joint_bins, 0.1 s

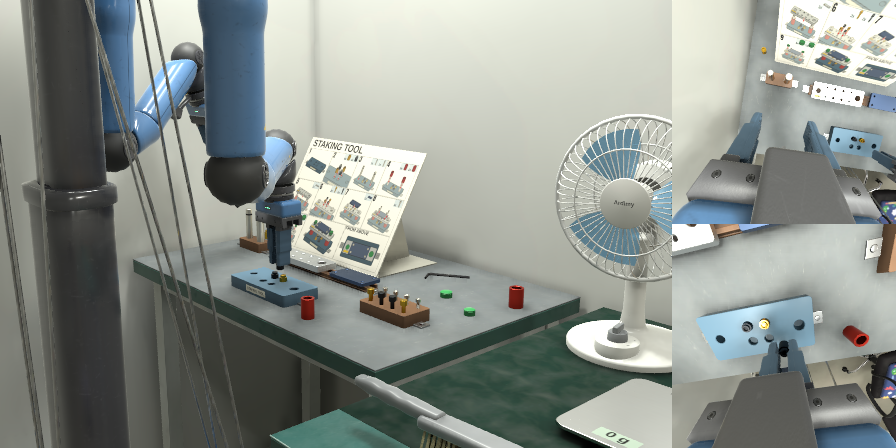R joints -43 -11 107 0 -97 43, 291 -21 85, 0 -1 -100, 0 -100 1, 15. L joints 26 -11 139 9 -109 -21, 372 320 265, 34 0 -94, 1 -100 0, 61. Torso joints 808. Base. Camera -602 -1268 511, 62 75 -23, 77 -64 0

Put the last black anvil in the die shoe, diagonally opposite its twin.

127 129 120 128 135 129 0 128 128 128 128 128 128 165 128 128 128 128
